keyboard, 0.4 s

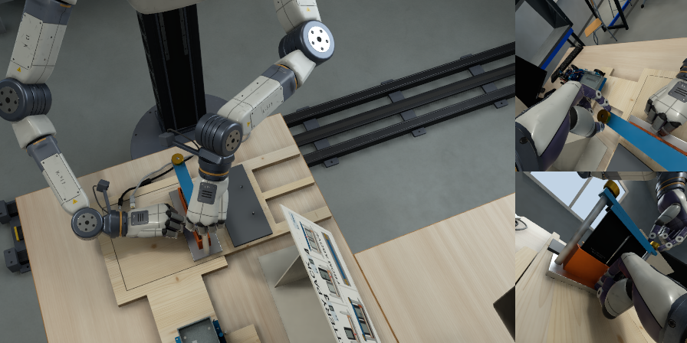R -153 1302 587, 66 75 7, 75 -66 9, 0, tips 21 44 80, 17 48 124, 6 44 74, -10 40 66, -23 39 60. L -92 1145 519, 0 100 0, 22 0 98, 2, tips 1 -33 124, 29 -56 125, 6 -45 70, -10 -42 62, -22 -41 56. Camera 1340, 2 87 49, 100 -2 0

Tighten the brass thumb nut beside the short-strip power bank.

L> z10 thumb 1 8 0 index -2 -9 0
